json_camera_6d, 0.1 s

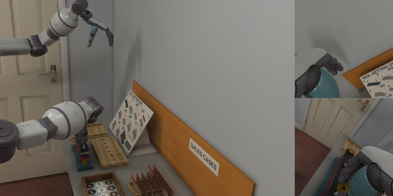R -328 216 1491, -5 94 34, -37 -33 87, 20, tips 21 38 153, 34 78 154, 9 78 154. L -293 -339 1798, -5 94 34, -89 11 -44, 119, tips 22 14 152, 30 -130 154, 6 -130 154. Base. Camera 888, 5 -94 -34
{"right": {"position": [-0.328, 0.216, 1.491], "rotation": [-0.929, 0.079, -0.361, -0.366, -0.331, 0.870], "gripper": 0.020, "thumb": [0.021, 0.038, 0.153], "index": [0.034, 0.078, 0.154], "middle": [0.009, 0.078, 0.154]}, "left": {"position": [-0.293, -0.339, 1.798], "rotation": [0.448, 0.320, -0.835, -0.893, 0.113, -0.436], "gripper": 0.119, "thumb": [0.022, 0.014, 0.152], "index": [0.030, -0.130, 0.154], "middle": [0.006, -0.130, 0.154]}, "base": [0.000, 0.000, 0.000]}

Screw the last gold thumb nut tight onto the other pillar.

{"right": {"position": [-0.329, 0.225, 1.493], "rotation": [-0.929, 0.078, -0.362, -0.366, -0.331, 0.870], "gripper": 0.004, "thumb": [0.024, 0.060, 0.146], "index": [0.033, 0.067, 0.151], "middle": [0.008, 0.068, 0.150]}, "left": {"position": [-0.293, -0.338, 1.798], "rotation": [0.448, 0.320, -0.835, -0.893, 0.112, -0.436], "gripper": 0.119, "thumb": [0.022, 0.014, 0.152], "index": [0.030, -0.130, 0.154], "middle": [0.006, -0.130, 0.154]}, "base": [0.000, 0.000, 0.000]}
